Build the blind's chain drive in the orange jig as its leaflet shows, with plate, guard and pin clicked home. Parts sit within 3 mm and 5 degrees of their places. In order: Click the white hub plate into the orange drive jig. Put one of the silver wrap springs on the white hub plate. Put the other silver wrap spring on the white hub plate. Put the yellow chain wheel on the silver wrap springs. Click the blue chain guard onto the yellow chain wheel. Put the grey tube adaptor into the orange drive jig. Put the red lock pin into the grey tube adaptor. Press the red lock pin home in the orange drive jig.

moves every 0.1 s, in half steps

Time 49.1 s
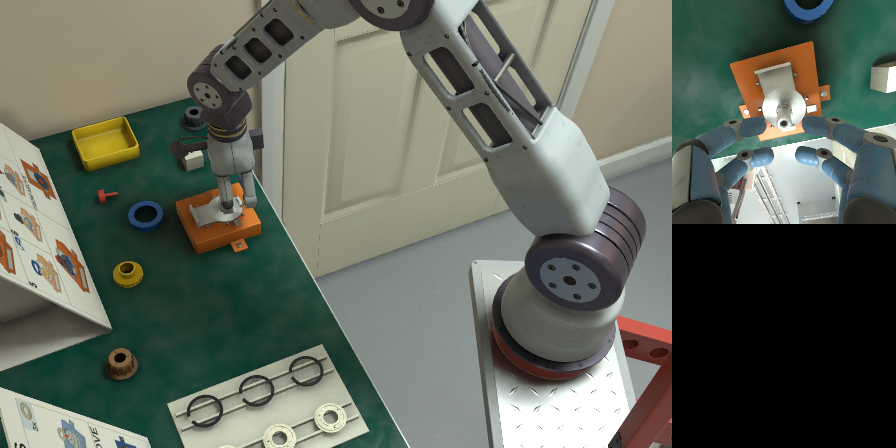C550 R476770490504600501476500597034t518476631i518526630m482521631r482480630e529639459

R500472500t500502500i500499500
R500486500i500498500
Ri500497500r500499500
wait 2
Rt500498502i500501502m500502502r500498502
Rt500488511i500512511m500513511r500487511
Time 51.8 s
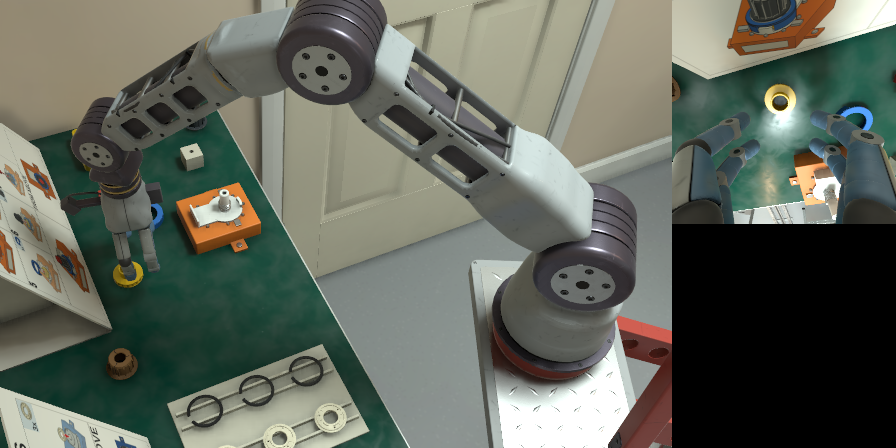C550 R440773461505600501476500597063t518456647i518535647m482537647r482464647e510653443

R493514495t500508500i500495500m500489500r500506500
R500506500t500509500i500495500m500494500r500505500
Rt500510500i500496500m500496500r500504500
Rt500504499i500498499m500498499r500502499
Rt500504499i500492498m500492498r500509498
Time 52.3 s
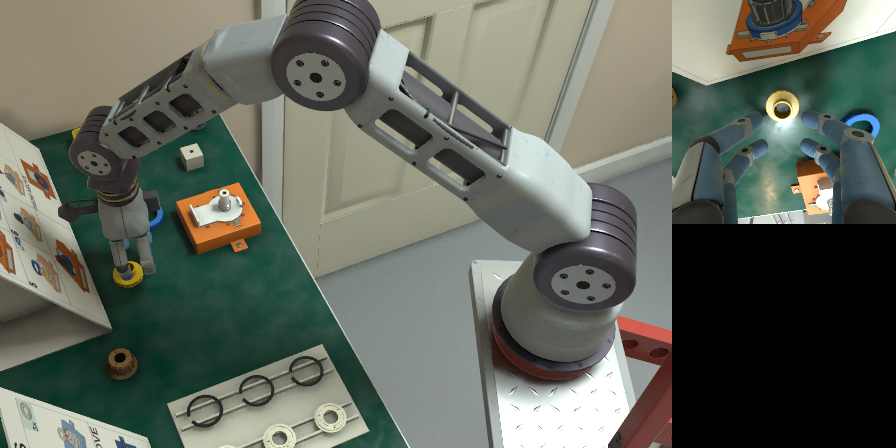C550 R439775460504600501476500597041t518469647i518527647m482527647r482473647e509655443

Rt500502500i500499500m500499500r500501500
Rt500504501
Rt500502500i500498500m500499500r500502500
Rt500502500i500501500m500502500r500499500
hold
R499504498t500501500
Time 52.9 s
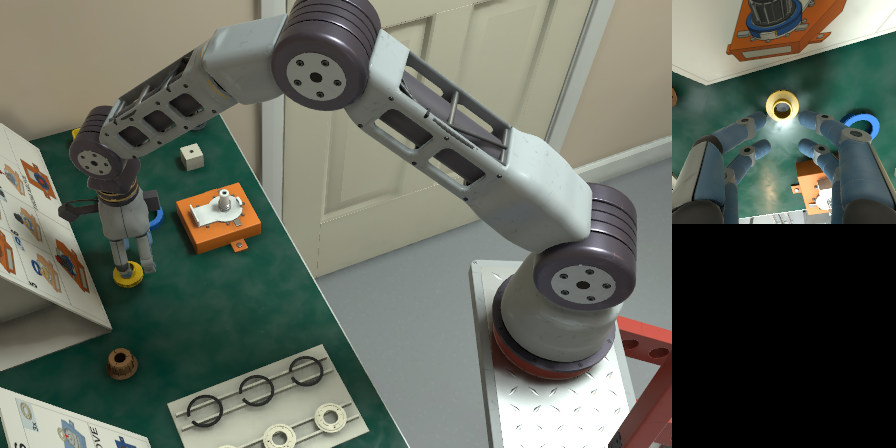C550 R439775460504600501476500597035t518473647i518525646m482525646r482475646e509655443

R499510498
R500522497
R502530499
R502528499
R500518500
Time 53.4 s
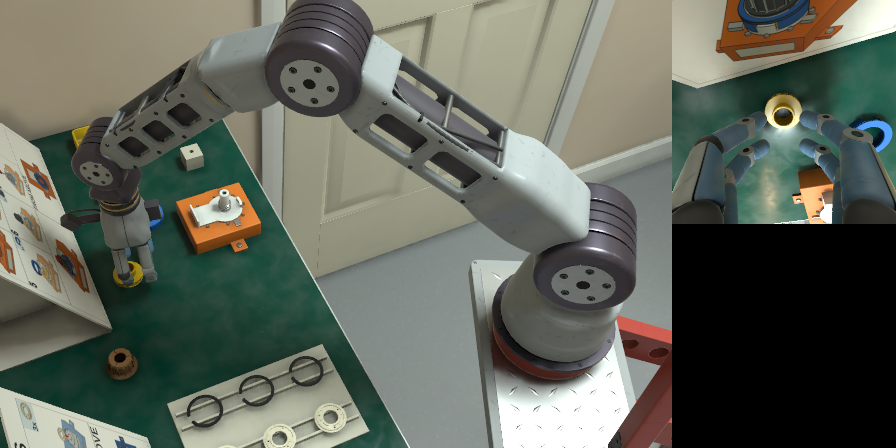C550 R439780460505600501477500597035t518474647i518525646m482526646r482474646e507658443

R500508500
R500504500
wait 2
Rt500503500i500497500m500497500r500503500
Rt500505500i500496500m500495500r500505500
Rt500505500i500496500
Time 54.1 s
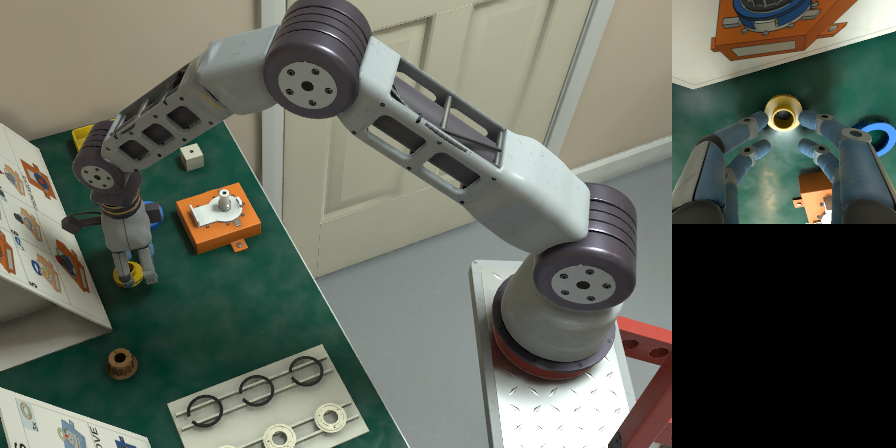C550 R439781460504600501476500597030t518477647i518523646m482524646r482477646e507658443

Rt500505500i500496500m500495500r500504500
Rt500505500i500496500m500495500r500504500
Rt500501500i500496500r500504500
Rt500507497i500490497m500491497r500509497
Rt500520491i500472487m500474487r500526487
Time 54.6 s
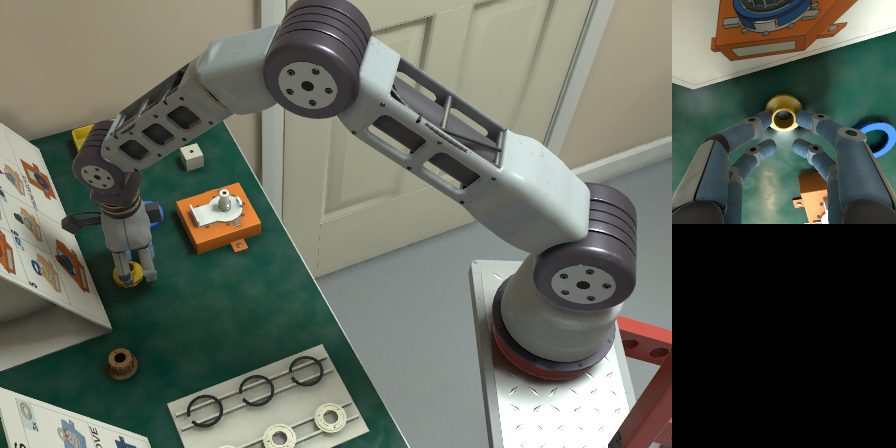C550 R439781460504600501476500597023t518481647i518520647m482516646r482484646e507658443

Rt500531483i500459475m500463476r500537476
Rt500528485i500461477m500473483r500527483
R500496500t500527486i500462479m500478487r500522487
R502488503t500525488i500464481m500479489r500521489
R512474511m500480489r500520489
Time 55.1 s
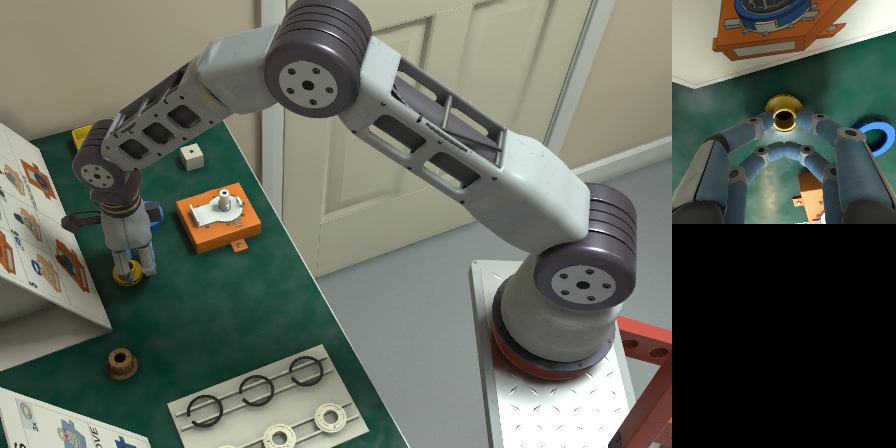C550 R439780460504600501476500597020t518483645i518519646m482505641r482495641e507657443

R525460521t500524489i500465482m500481489r500519489
R542450533t500523490i500467483m500482490r500518490
R557448546t500522491i500468485m500483491r500517491
R566448555t500521491i500469486m500484492r500516492
R572452558t500520491i500471486m500485492r500514492
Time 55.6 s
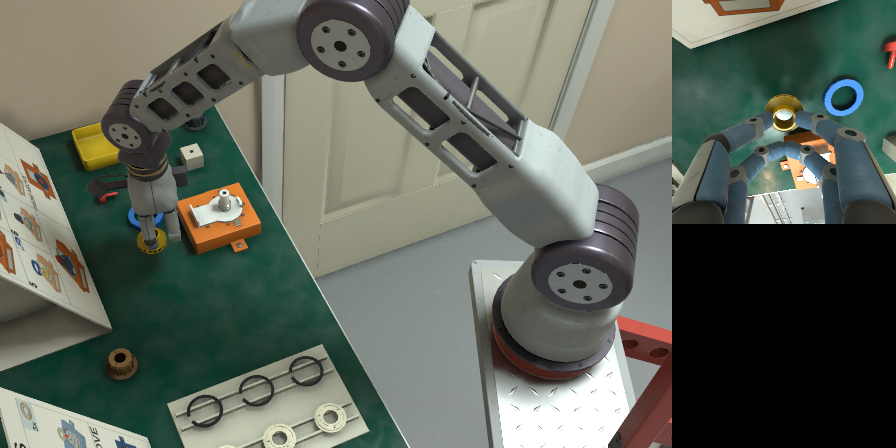C550 R451769469504600501476500597020t518483646i518519646m482505642r482495641e517646447

R573458560t500519492i500473488m500487494r500512494
R574462561t500517493i500475489m500489495r500510495
R573468560t500516494i500476490m500491496r500509496
R570478556t500515494i500477491m500492496r500508496
R559492548i500479492r500507497
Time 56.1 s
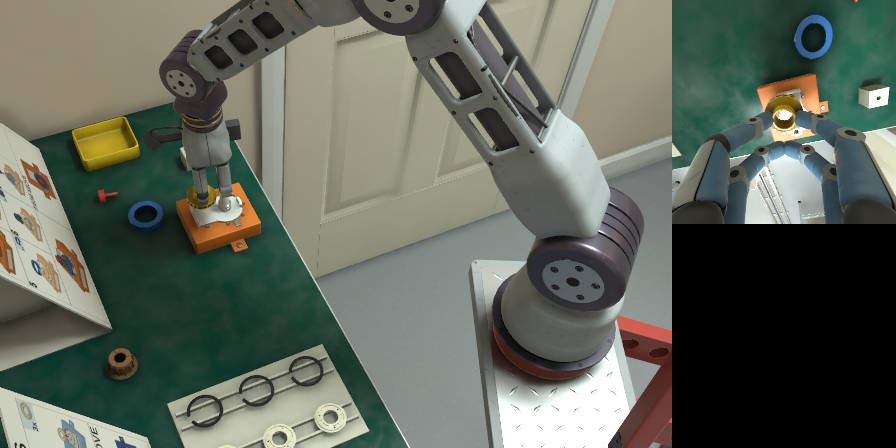C550 R469760485504600501477500597021t518482646i518519646m482506642r482494642e531635454

R543504535t500514495i500480492m500494497r500506497
R525508521t500513495i500481493r500505498
R513508510m500495498
R502506503i500482493m500496498r500504498
Rt500512495
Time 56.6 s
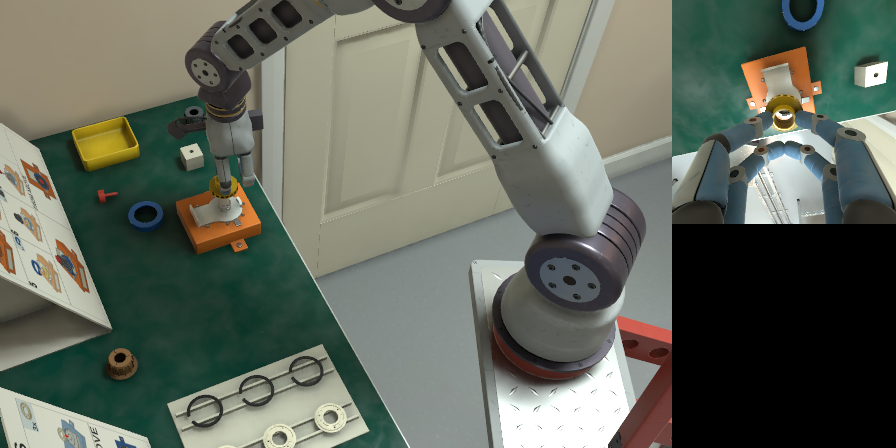C550 R476761490504600501477500597021t518482646i518519646m482506642r482494642e533634457

Rt500512496i500483494
hold
hold
hold
R502502499m500497499r500503499
R503504498t500511496i500484495r500502499
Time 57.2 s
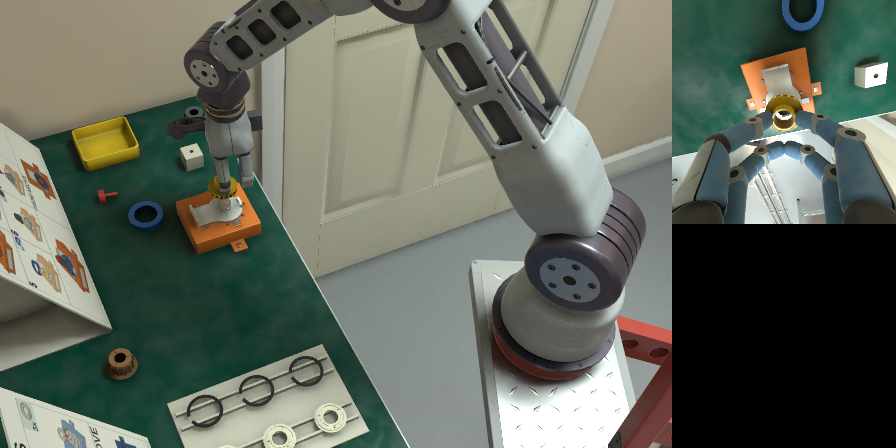C550 R476761490504600501476500597021t518482647i518519646m482506642r482494642e533634457

R502508499i500485495m500498499
R500510500r500501499
R500518500t500510496i500486495m500499499
R500524500r500501500
R500532500t500511496i500484494m500498499r500503499
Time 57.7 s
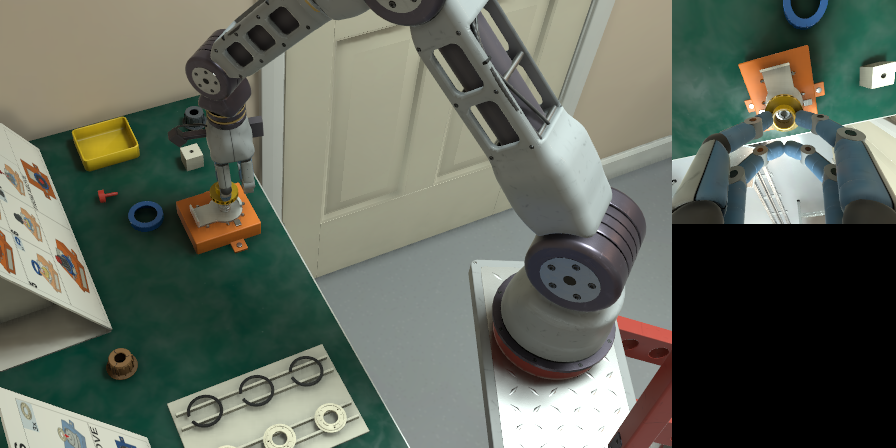C550 R476765490504600501476500597021t518482647i518519646m482507642r482493642e532636458

R500534500t500512495i500482493m500495498r500505498
R500534500t500513495
R502530499
R500522500
R500512500
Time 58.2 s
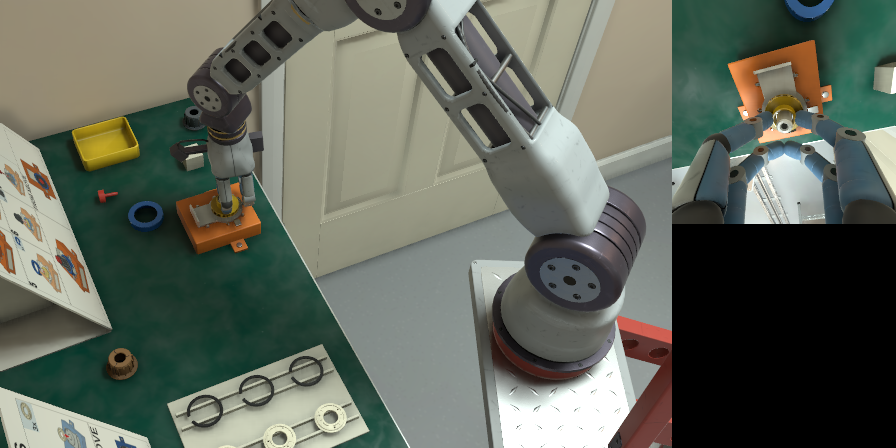C550 R476773490505600501476500597021t518482646i518519646m482506642r482494642e528640460

R500506500t500512496i500483494m500496499r500504499
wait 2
Rt500511496i500484494m500497498r500503498
Rt500510496i500486495m500499499r500501499
Rt500509497i500487496r500500499
Ri500486496r500501500
Rt500511496i500483494m500496499r500504499
Rt500509497i500486496
Rt500503499i500495498m500499499r500501499
R500500500t500499500i500501500m500501500r500499500
Rr500499500
Rt500499500i500501500m500501500r500498500
Rt500499500m500502500
Rt500497500i500503500m500504500r500496500
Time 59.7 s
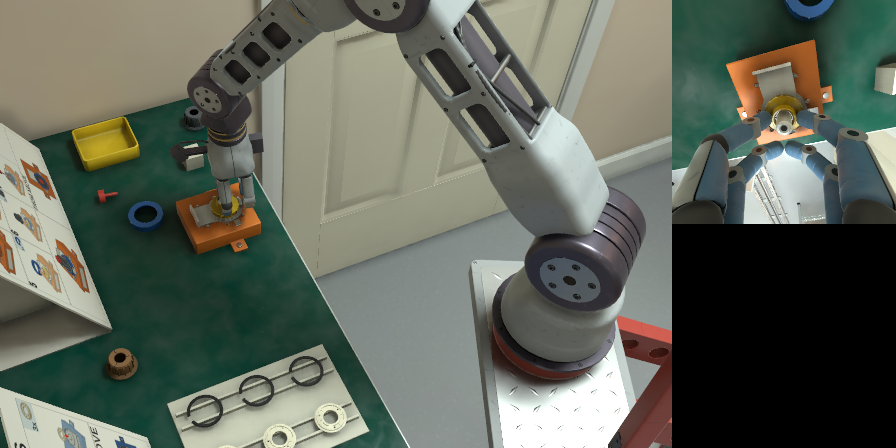C550 R476773490504600501476500597026t518479647i518522646m482509643r482491643e528640460

R500494500t500494500i500507500m500511502r500489502
R499482498t500491500i500512500m500517503r500484503
R490462500t500490500i500512500m500519503r500482503
R477446500t500489500i500511500m500518502r500483502
R449444500498500501500t500493500m500513501r500487501
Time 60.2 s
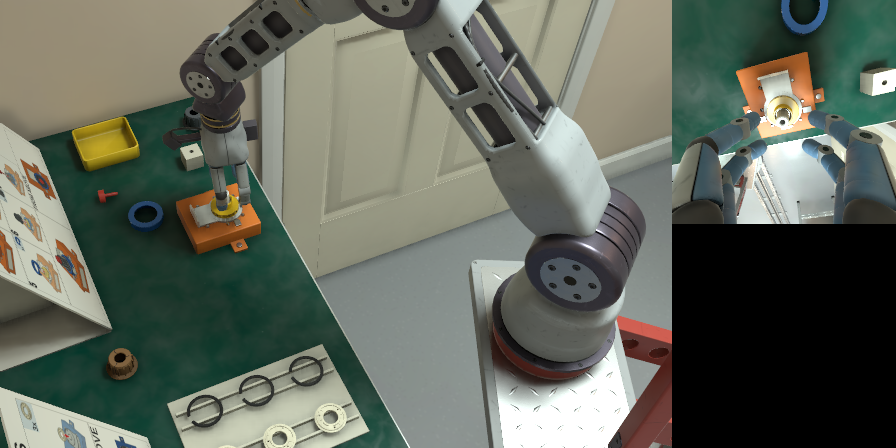C550 R473764490504600501477500597055t518465647i518536646m482532646r482469646e530637458

R423458500500500503500i500503500
R400490500500500503500i500499500
R389518499498500504500i500499500
R391546497498500504500
R403558498499500506500
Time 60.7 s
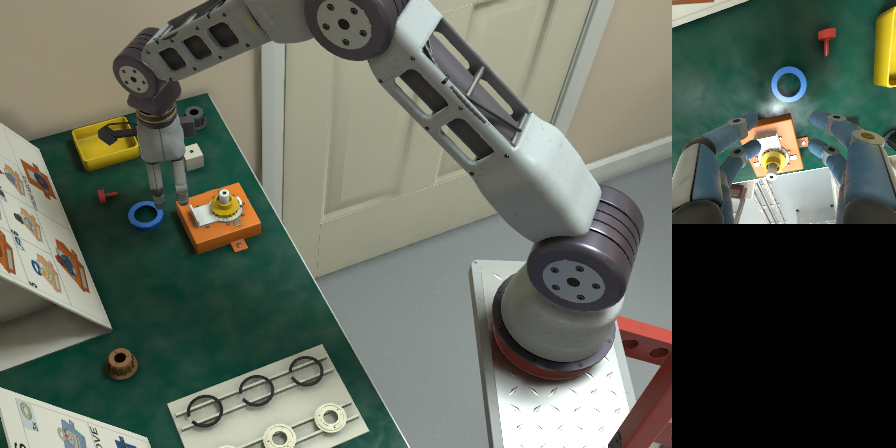C550 R446767489502600500476500597058t518463647i518537647m482537646r482464646e518649458

R429560500
R454550500
R477532500
R492518499
R498506501
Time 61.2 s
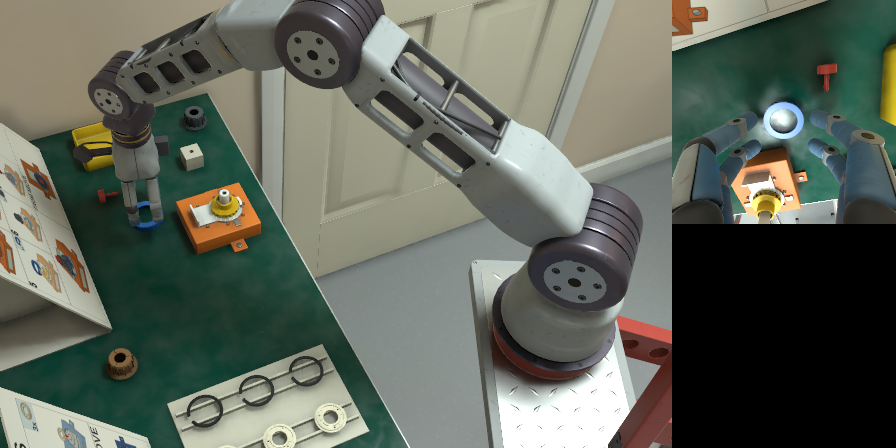C550 R438776489500600500476500597058t518463647i518537647m482537646r482464646e510661459

hold
hold
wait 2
R500506500
R500512500
R502526499
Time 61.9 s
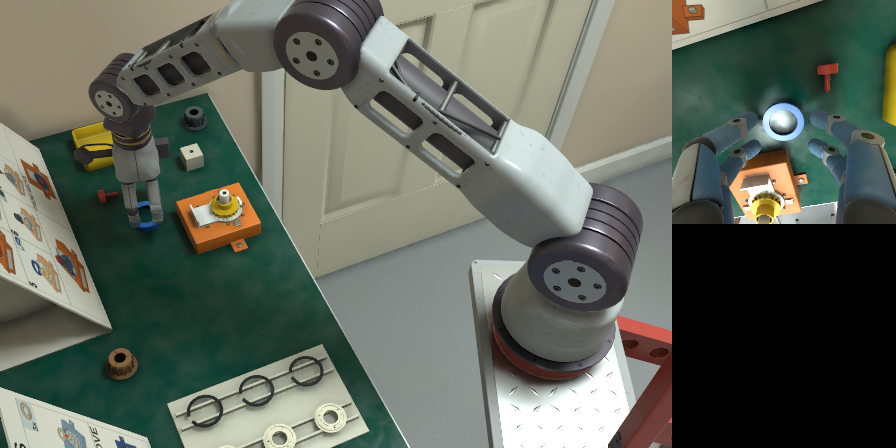C550 R438777489500600500476500597058t518463647i518537647m482537646r482464646e510662459

R502536499
R500534500
R500522500
R500510500
hold
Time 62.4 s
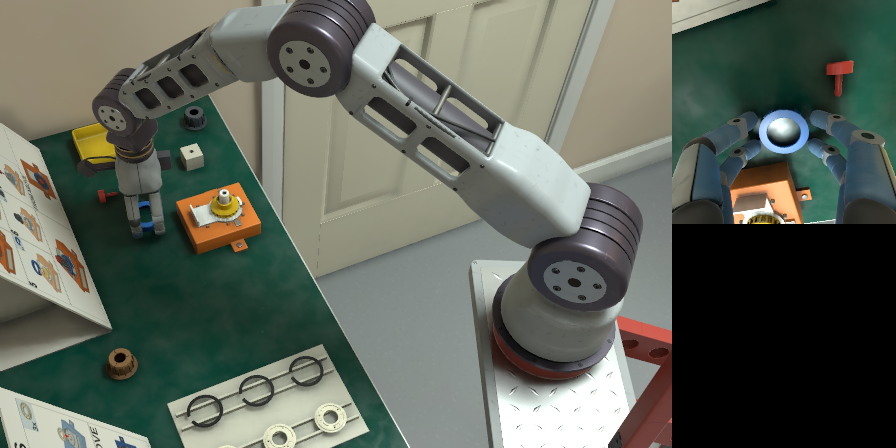C550 R438784489500600500476500597058t518463647i518537646m482537646r482464646e508665460

hold
Rt500502500i500498500m500498500r500502500
Rt500506500i500495500m500495500r500505500
Rt500509500i500492500m500492500r500508500
Rt500510500i500490500m500490500r500510500
Rt500506500i500494500m500495500r500505500
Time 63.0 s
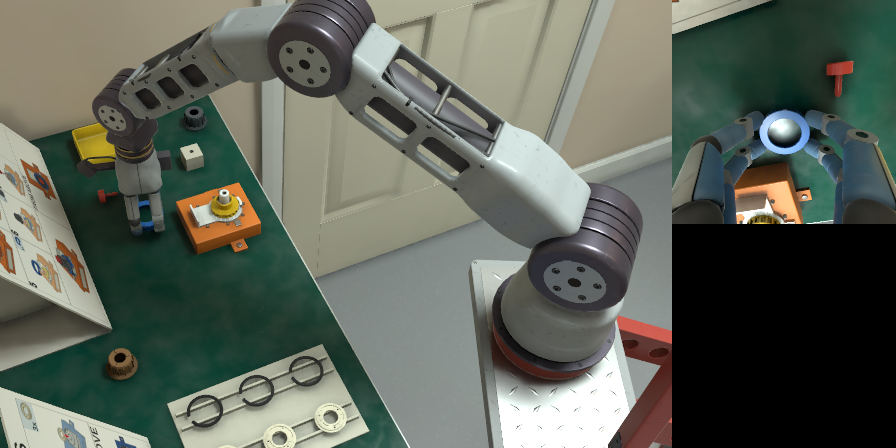C550 R438784489500600500476500597044t518471648i518531647m482531647r482471647e508665460

Rt500504499i500496499m500496499r500504499
Rt500511496i500485496m500485496r500514496
Rt500518494i500475492m500475492r500523492
Rt500520493i500472490m500472490r500526491
R500492500500496500500i500473491m500473491
R503480500500490500500
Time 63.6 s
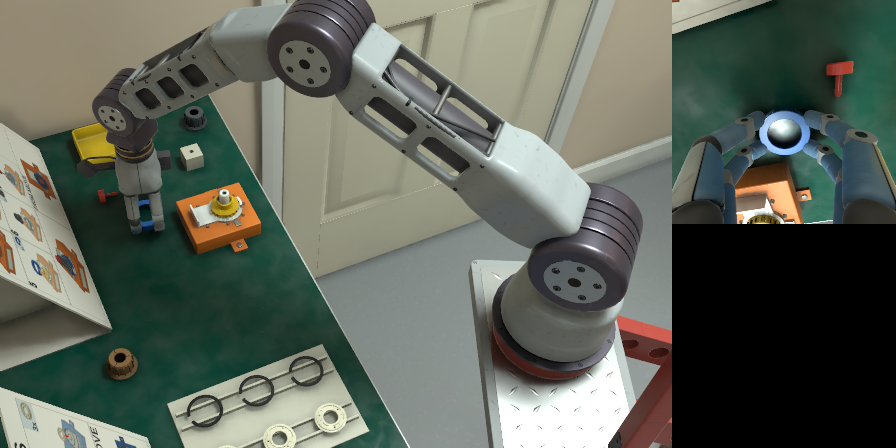C550 R438783489500600500476500597040t519473646i518529646m482529646r482473646e508665460

R508464501500474500500
R516454500500458500500
R523450500500438500500
R527454499500424500500
R528462500497416500500
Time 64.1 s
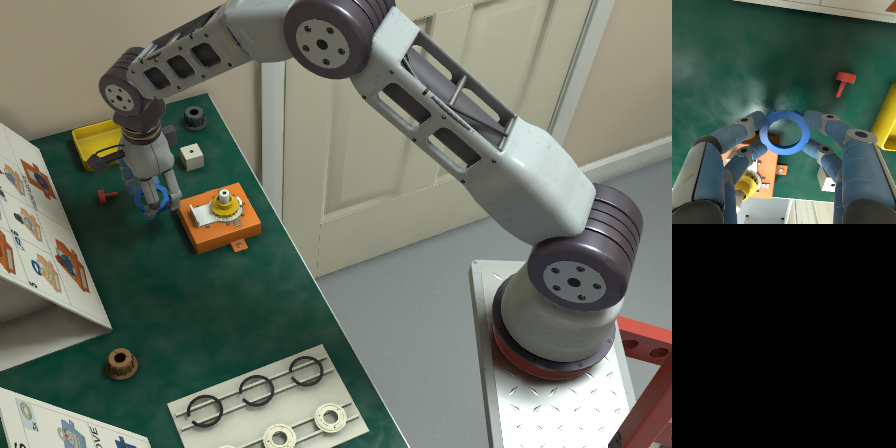C550 R442772489500600501437499578040t519473646i518529646m482529646r482473646e513656458

R530466499499414498500
R530472499499414498500
R530474499500414500500
R528478500500414500500
R530478499499414498500
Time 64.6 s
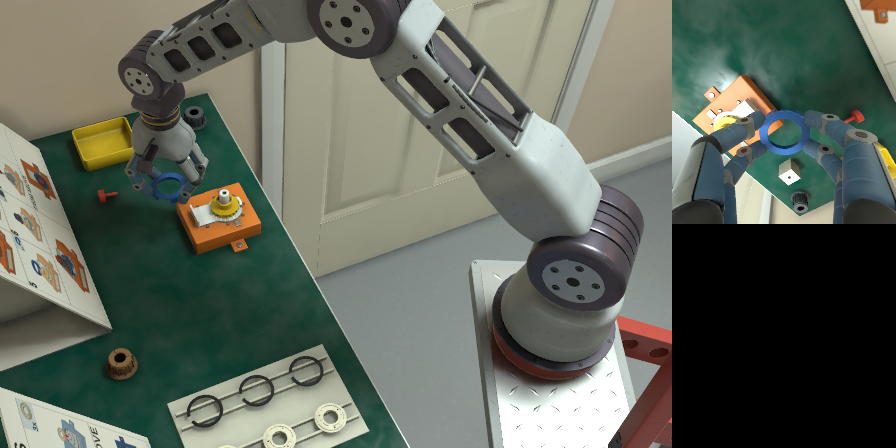C550 R450765489500600500401500511040t519473646i518529646m482529646r482473646e520647457

R528482500499414498500
R530482502498414501500
R530484499500412500500
R530486499499412498500
R530490499499414498500
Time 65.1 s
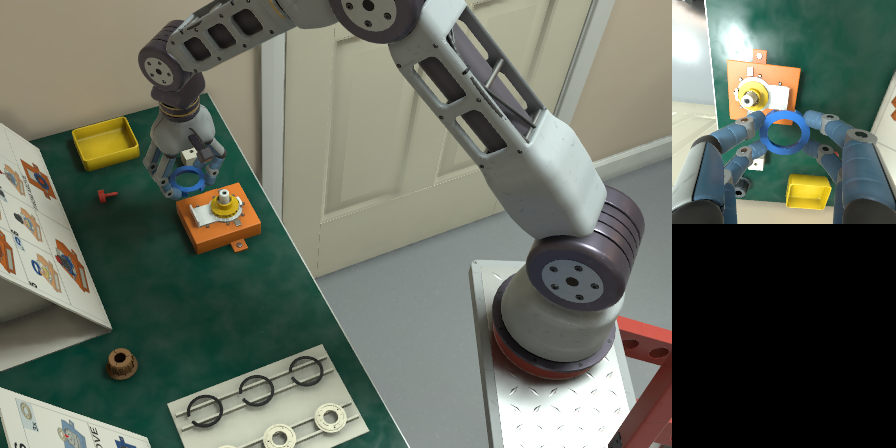C550 R458761489500600500422500438040t519473646i518529646m482529646r482473646e525641457

R531492501500414500500
R530494499500414500500
R528500500499414498500
R528504500499414498500
R530510499500414500500
